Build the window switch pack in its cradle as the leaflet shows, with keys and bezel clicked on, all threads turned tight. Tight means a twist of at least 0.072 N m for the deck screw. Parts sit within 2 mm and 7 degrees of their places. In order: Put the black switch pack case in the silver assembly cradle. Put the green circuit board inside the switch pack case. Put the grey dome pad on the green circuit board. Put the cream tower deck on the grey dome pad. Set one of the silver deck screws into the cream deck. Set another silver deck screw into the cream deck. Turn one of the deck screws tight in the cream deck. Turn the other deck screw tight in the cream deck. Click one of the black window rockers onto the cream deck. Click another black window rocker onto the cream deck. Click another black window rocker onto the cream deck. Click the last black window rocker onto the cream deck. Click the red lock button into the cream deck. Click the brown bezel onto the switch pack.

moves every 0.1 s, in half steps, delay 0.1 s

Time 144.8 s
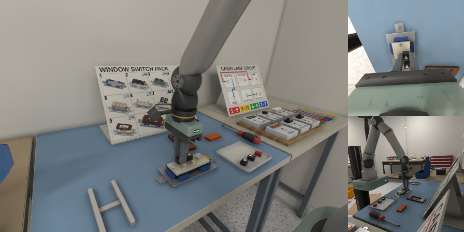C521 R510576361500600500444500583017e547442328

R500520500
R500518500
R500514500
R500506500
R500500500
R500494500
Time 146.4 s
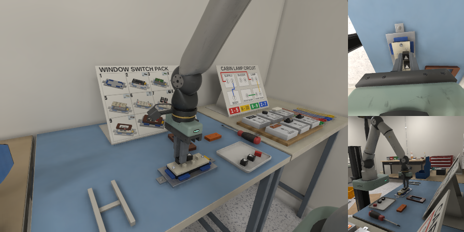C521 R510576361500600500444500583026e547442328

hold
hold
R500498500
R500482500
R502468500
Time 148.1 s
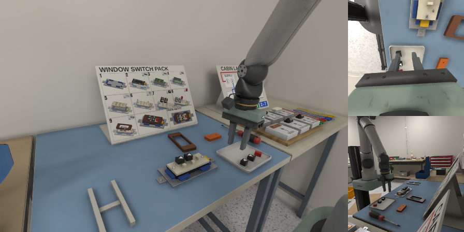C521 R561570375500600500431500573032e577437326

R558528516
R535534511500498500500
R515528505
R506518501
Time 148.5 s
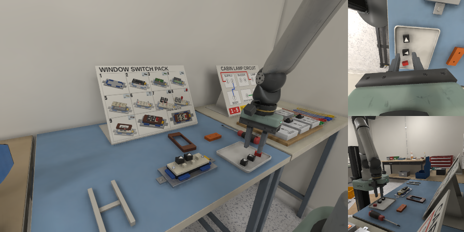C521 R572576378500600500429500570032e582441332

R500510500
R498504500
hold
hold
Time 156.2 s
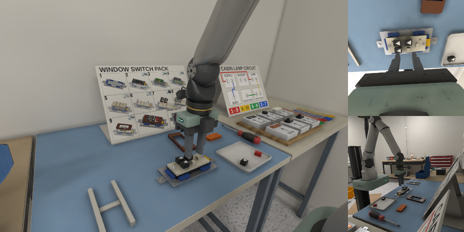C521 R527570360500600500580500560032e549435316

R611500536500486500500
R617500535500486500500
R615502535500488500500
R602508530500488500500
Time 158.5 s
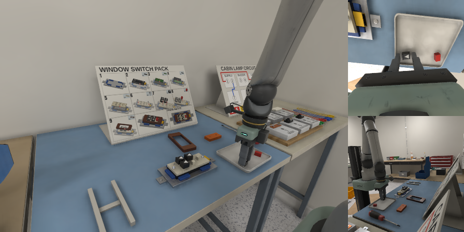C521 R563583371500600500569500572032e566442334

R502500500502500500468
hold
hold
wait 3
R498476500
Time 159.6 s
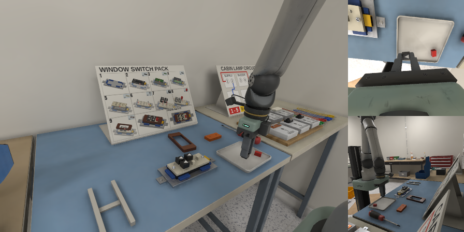C521 R562571371500600501570500571021e566435323

R438490484498508500500
R414502479500512500500
R399500474500514500500
R391500472500514502500
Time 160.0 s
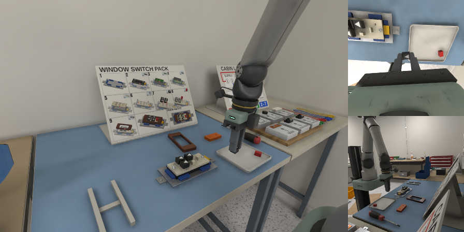C521 R547570367500600500575500566021e558435319

R393502473500514502500
R409502476500512500500
R427502479500510500500
R451504488502508502500
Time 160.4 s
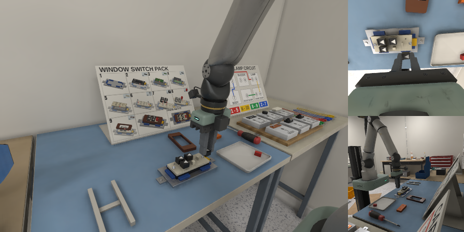C521 R525570361501600500581499559021e548436317

R473506495
R490506498
R498504500
hold
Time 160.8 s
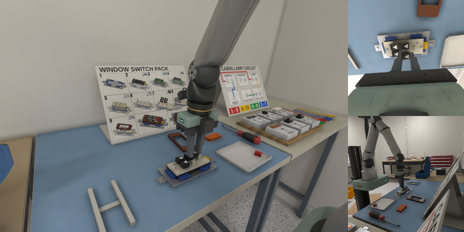C521 R520571360499600501583500556021e546437318

hold
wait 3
R500504498498502500500
R500508498
R500512498
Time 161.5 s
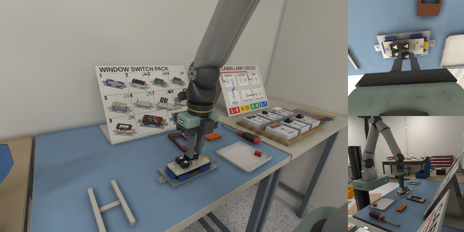C521 R520572360500600500583500556021e546437319

R500514498
R500512500
R500508500
R500504500
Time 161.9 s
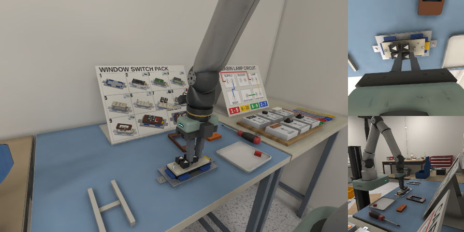C521 R520575360500600500583500556021e545438320

hold
hold
R500500500500500500510
R500500500500500500507
hold
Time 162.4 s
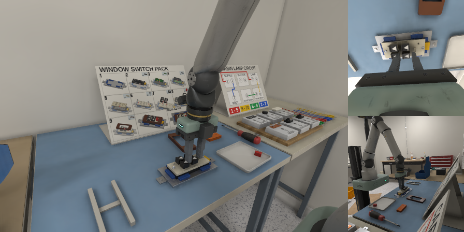C521 R520575360500600500583500556028e545438320

hold
R500498500
R500492500
R502490500
R504494503
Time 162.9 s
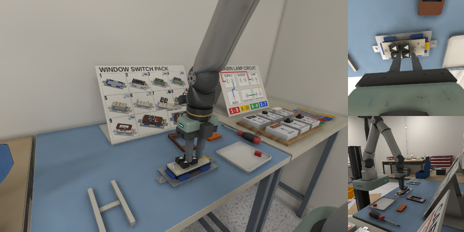C521 R520574360500600500583500556028e546438319

R503500505
hold
R500500500
R500500500500500500472
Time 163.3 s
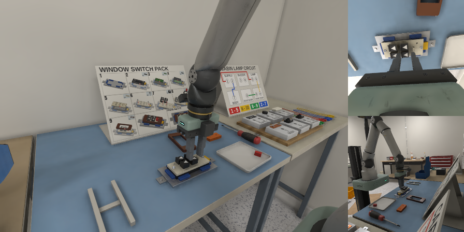C521 R521573361500600500583500556028e546438320

hold
R500500500
hold
hold
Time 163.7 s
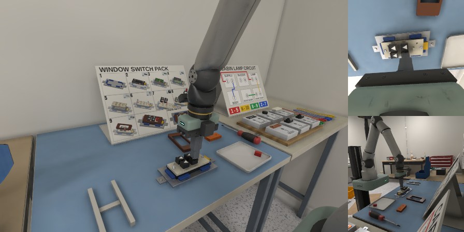C521 R521573361500600500583500556000e546438320

R500504500
R500508500
R500514500
R500516500
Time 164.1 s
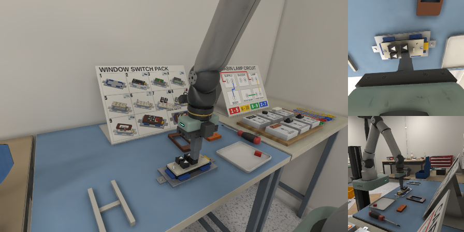C521 R521575361500600500583500556000e545438321

R500516500
R500518500
R500520500
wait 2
R500508500
R500494500
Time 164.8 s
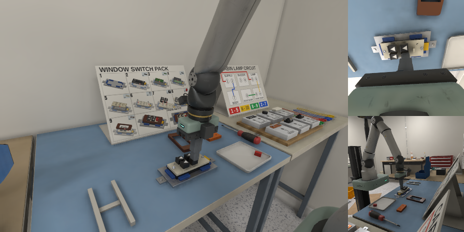C521 R521575361500600500583500556000e545439321

R500474500
R502458500
R515468505500508500500
R532484514500518500532
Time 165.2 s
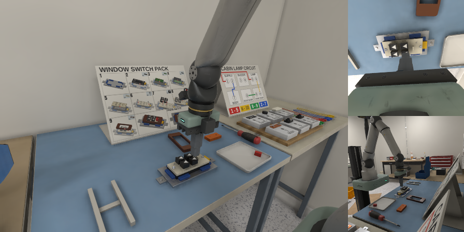C521 R521569361499600500584500555000e548436316

R557494523500532500500
R581498532500546500500
R600500540500556500500
R609500546498560498500e519504518
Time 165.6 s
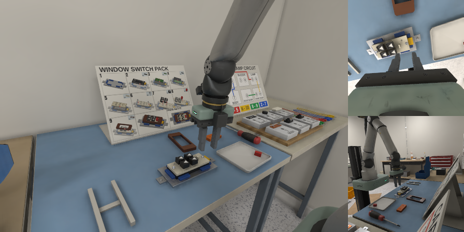C521 R536568366499600500596500530032e554435318

R613500547498562498500e518506524
R613502547500564500500e523508529
R615502545500564500500
R610504544500560498500
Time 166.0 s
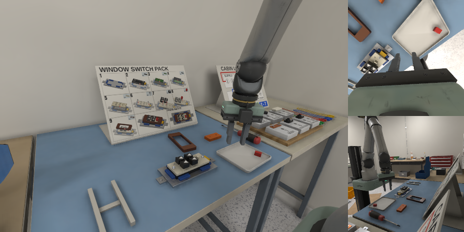C521 R564568378499600499597500476032e559437324

R592512539500552498500
R574524529500540500500
R547536520500526500500
R524542511500514498500
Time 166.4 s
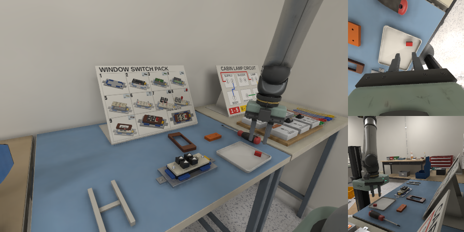C521 R581573384499600499584500446032e563442334

R509534504
R502520500502500500500
R500510500
hold
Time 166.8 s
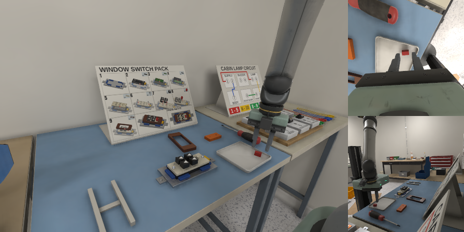C521 R582578385500600500583500445032e563445338

R500500500500500500500
hold
hold
hold
R498504500500502500500
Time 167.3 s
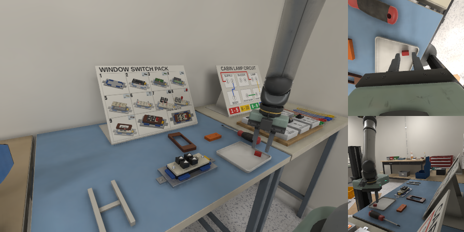C521 R582578385500600500583500444032e563445338

R496510501
R498516502
R500518500
R500516500
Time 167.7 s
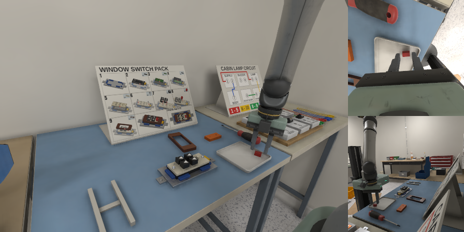C521 R581582385500600500583500444032e563446340

R500510500
R500506500
hold
R500500500
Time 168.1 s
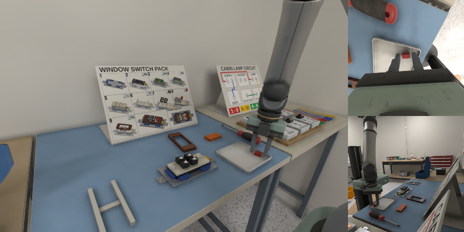C521 R581583385500600500583500444032e564447341

R500500500500500498468
R500500500
hold
hold
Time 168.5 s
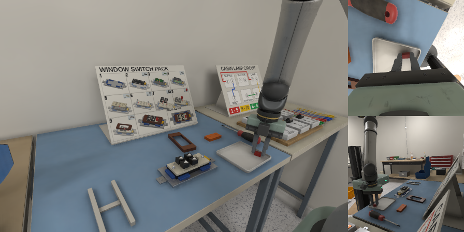C521 R581583385501600500583500444021e563447341

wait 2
R500476500
R498450500
R491440496500502500500
R479444492500504500500
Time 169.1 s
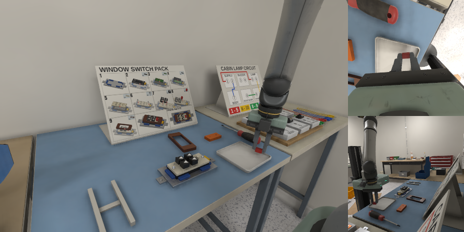C521 R581576385500600500583500444021e562442334

R456466485500508500500
R435488479500514500500
R412500472498518500500
R397500465500518500500
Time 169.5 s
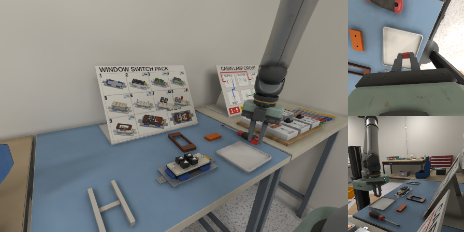C521 R570570381501600500578500437021e555439327

R389500462500520502500
R389502464500522502500
R391502464500520500500
R393500465500520500500
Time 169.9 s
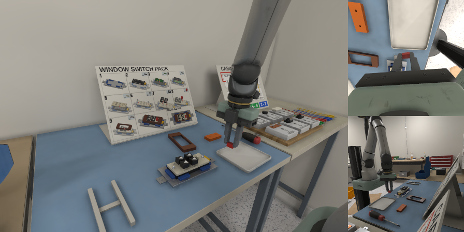C521 R542570372501600500566500425021e544438319

R407500467500518502500
R423504475500514502500
R448506484500510500500
R469506490500506500500
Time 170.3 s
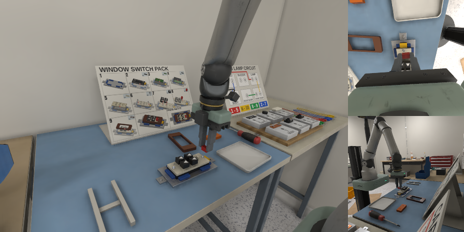C521 R526570367500600500557500418021e537439314

R487504495
hold
R500502502
hold
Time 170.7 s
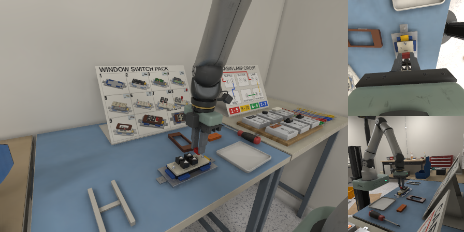C521 R524571366500600500556500417021e536439314

R502500500
hold
hold
hold
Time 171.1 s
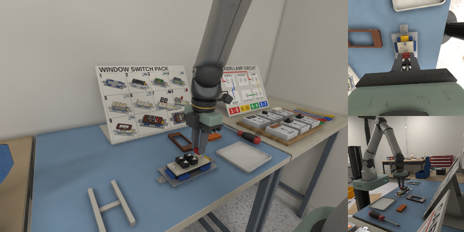C521 R524571366500600500556500417021e536439314

R500504500
R502510498
R502516498
R500518500
R500518500
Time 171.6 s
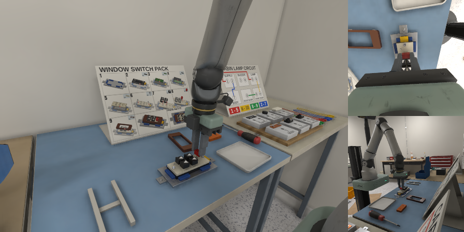C521 R524574366500600500556500417021e534441316

R500516500
R500518498
R500516498
R500516498
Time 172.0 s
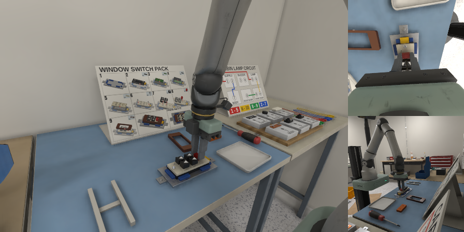C521 R524576366500600500556500417021e534442318

R500520498
hold
R500518498
R500514498
R500506498
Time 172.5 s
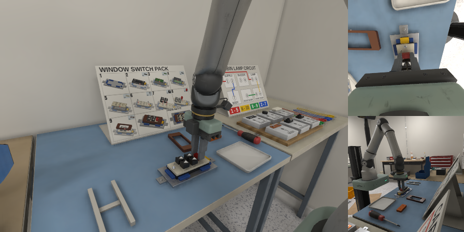C521 R524576366500600500556500417021e534442318

R500500498
R500496498
R500494498
hold
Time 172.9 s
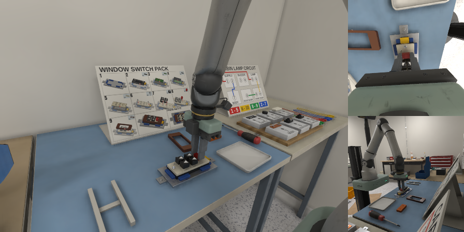C521 R524576366500600500556500417021e534441317

hold
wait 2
R500502498
R500504498
hold
